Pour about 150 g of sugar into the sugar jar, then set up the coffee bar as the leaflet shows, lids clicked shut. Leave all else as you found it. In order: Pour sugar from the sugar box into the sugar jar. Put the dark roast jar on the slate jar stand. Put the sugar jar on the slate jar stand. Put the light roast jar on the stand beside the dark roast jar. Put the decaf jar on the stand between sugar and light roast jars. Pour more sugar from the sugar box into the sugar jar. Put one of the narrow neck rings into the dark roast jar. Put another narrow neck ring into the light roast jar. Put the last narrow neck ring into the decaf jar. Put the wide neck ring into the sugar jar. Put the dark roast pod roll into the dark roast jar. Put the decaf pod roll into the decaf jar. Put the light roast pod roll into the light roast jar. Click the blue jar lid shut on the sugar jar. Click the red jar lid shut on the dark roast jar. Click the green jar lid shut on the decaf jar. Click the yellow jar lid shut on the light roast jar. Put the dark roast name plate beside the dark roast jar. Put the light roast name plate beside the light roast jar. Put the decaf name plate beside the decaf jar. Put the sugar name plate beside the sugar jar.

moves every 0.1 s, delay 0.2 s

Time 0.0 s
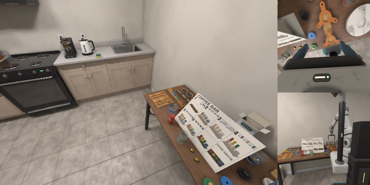C541 R637634250500600499514499401110e569524213 E582540

hold
E495500
E480501
E459502
E434503
E410504
E387505
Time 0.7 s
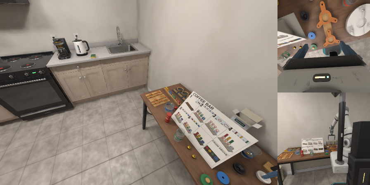C541 R635634259500600499521500402110e570524218 E578541

E366506
E349507
E335507
E325508
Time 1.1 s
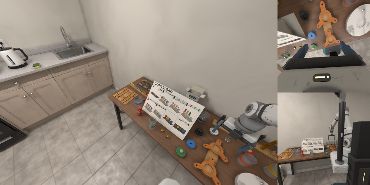C542 R609633314500600499561500421110e569523249 E552542

E320508
E319508
E322508
E330507
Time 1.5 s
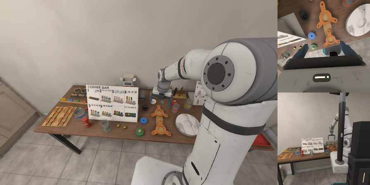C544 R538633361500600500596500472110e544523285 E516543

E342507
E357506
E376506
E398505
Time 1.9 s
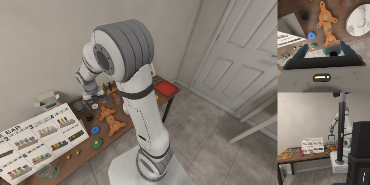C545 R437632350501600500588500547110e494522300 E472545

E422504
E449502
hold
hold
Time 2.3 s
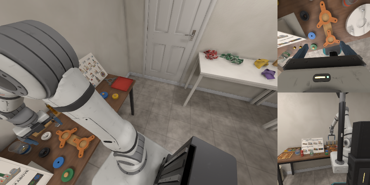C547 R383631297501600500550500587110e458522285 E440547

hold
hold
hold
hold
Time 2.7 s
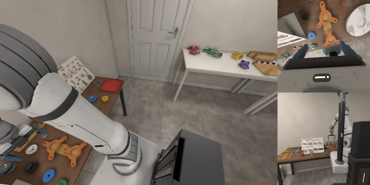C547 R377631285500600500541500591110e453522281 E434547

hold
B500500501
B501500505
B501500511
B502500521
B503500530
R500500499 B503501538
B504501547
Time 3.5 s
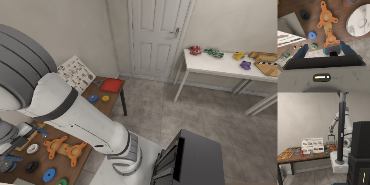C547 R377631285500600500541500591110e453522281 E434547

B505502555
R499500499 B506502562
B506502570
B508503577
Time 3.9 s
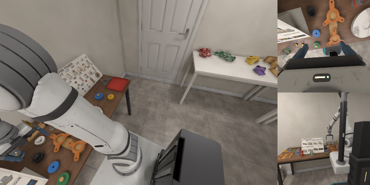C547 R377631285500600500541500591110e453521281 E434547

B508504584
B509505588
B509507592
R500500499 B510508594
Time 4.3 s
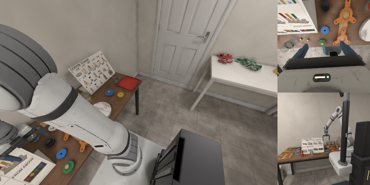C547 R377631285501600500541499591110e453522281 E434547

B509509595
B509510598
B510513597
B511514598
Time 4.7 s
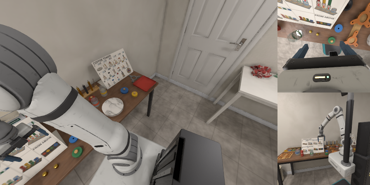C547 R377632285501600500541499591110e453522279 E434547

B510514599
B511517599
B515521596
R496502498 B516520598
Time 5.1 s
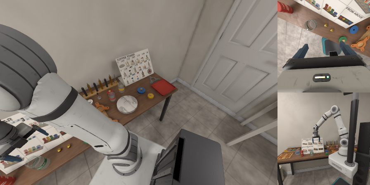C547 R377632285501600500541499591110e453522280 E434547

B513517597
B515522588
B514523584
B510519581
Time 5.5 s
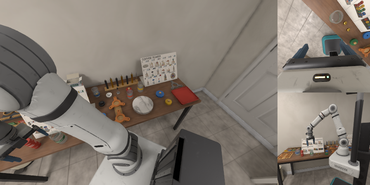C547 R376631284500600500541500591110e451522280 E434547

B514524576
B513527572
R495504498 B508521566
B507523566
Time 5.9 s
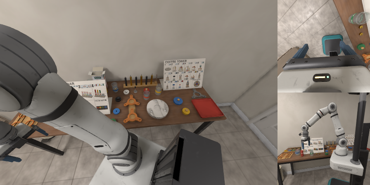C547 R376630284500600500541500591110e451522280 E434547

B508528558
B505526559
R504498503 B505526559
B506530551
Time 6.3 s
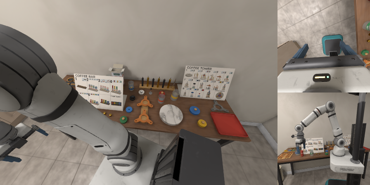C547 R377632285501600501541499591110e455522281 E434547

B504529546
B502528543
B503531534
B502532527
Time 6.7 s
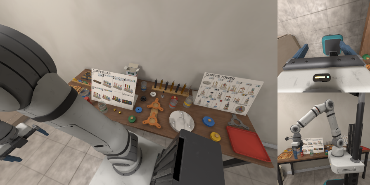C547 R377632285501600500541499591110e454522281 E434547

B499531521
B498532517
R500500500 B498533516
B498533514
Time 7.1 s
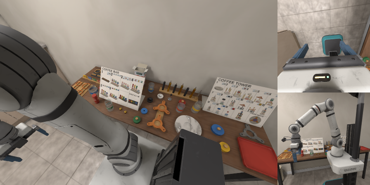C547 R377632285501600500541499591110e453522280 E434547

hold
R501499500
hold
hold
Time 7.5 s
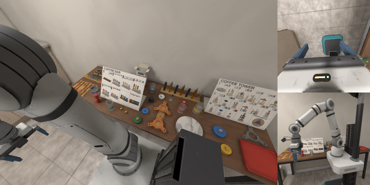C547 R377632285501600500541500591110e453522280 E434547

hold
B500500500
B502500500
B505500499
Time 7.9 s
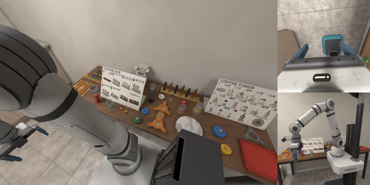C547 R377631285501600500541500591110e453522281 E434547

B509500499
B514500499
B519500499
B524500497
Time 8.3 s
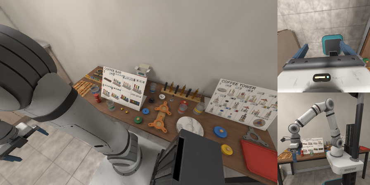C547 R377631285500600500541499591110e453522281 E434547

B529500496
B533499496
B537499495
B541499495
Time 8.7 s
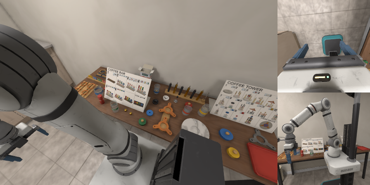C547 R377631285500600500541499591110e451522281 E434547

B544499495
B547499495
B549499495
B551498495
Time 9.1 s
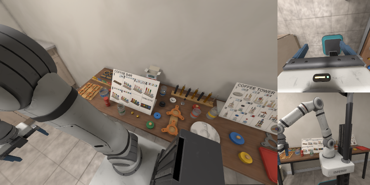C547 R377631285500600500541500591110e453522281 E434547

B553498495
B555498495
B555498495
B555497496
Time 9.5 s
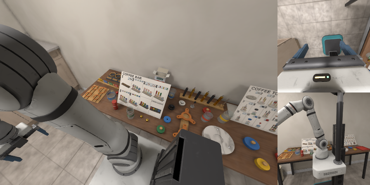C547 R377631285500600500541500591110e453522281 E434547

B555497497
B555497500
B554497502
B552497503
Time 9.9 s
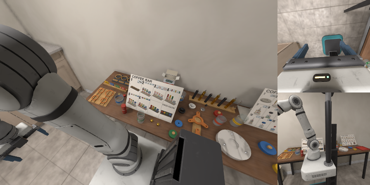C547 R377631285500600500541499591110e450522282 E434547

B549497505
B547497506
B545498507
B542498507
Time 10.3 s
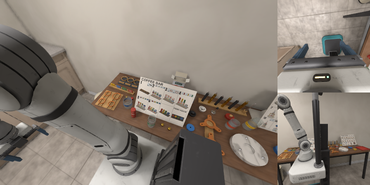C547 R377632285501600500541499591110e453522280 E434547

B538498508
B534498508
B529498508
B525498508
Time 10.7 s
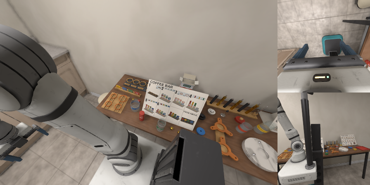C547 R377632285501600500541499591110e452522281 E434547

B521498508
B516498508
B511498508
B506498508
